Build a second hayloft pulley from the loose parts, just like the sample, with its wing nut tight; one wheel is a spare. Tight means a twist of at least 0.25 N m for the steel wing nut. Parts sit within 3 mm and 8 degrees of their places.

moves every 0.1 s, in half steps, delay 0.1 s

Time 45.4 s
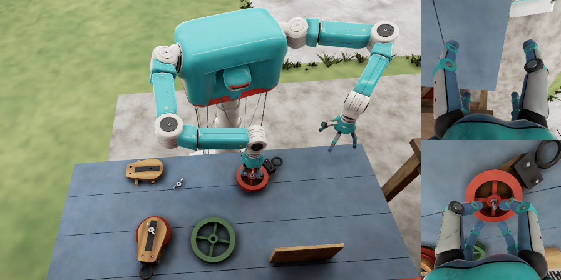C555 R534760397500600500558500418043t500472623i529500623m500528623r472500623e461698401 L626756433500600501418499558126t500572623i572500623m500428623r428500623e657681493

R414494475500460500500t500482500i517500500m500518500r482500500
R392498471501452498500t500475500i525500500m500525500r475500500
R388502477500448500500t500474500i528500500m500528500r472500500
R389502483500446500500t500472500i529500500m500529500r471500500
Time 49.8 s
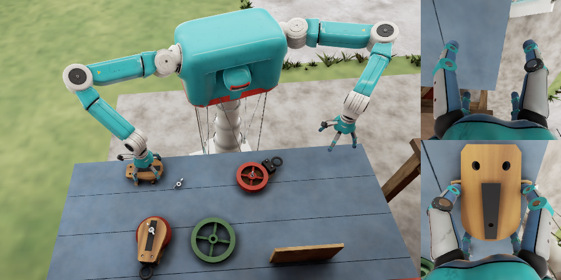C555 R425776409500600500566500575114t500436624i563500624m500564623r436500624e380678445 L626756433500600501418499558126t500572623i572500623m500428623r428500623e657681494

R502474501500502500500
R509452496500506500500
R531440483500522500500t500536498
R555440471500540500500e516498469
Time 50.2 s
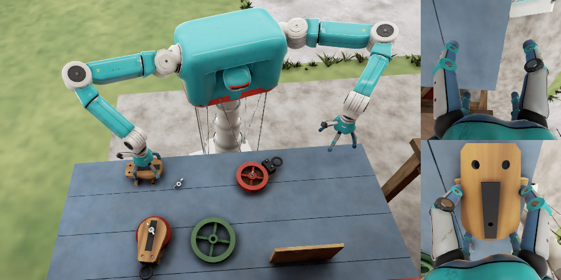C555 R426770408500600500569500573112t500437624i562500624m500562624r437500624e380676446 L626756433500600501418499558126t500572623i572500623m500428623r428500623e657681494

R577448460500552500500
R588456455502560501500
R596464457502566501500
R599468462500568500500
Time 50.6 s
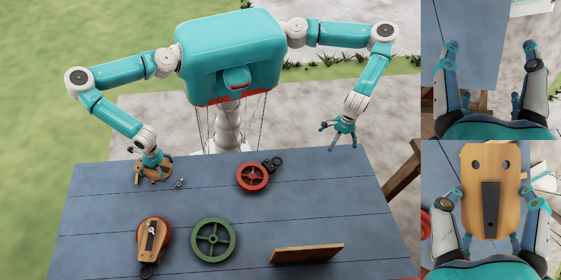C555 R443760399500600501592500540112t500437624i562500624m500563624r437500624e387680432 L626756433500600501418499558126t500572623i572500623m500428623r428500623e657681494

R603476471500570500500
R607482479500572500500
R609490487500574500500
R610494490498576499500e583520435
